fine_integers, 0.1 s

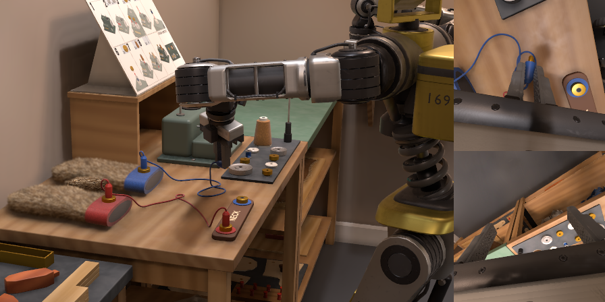R 301 -355 1042, 0 0 -100, 0 100 0, 110. L 479 20 887, 13 -27 -95, -95 22 -20, 14. Base. Camera -531 1481 1453, 54 -79 -29, -82 -57 2
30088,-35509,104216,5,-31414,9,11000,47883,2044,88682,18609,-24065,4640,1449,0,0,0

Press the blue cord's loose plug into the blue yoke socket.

30086,-35520,104221,5,-31419,5,11000,45923,2842,88681,18102,-26793,3116,760,-4,0,0
